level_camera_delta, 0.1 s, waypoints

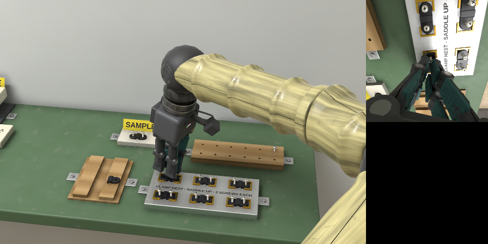R -29 686 915, -15 99 8, -52 -1 -86, 7. Camera 1533, 0 54 84, 100 0 0

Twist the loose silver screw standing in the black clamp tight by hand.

R501501502500514500493
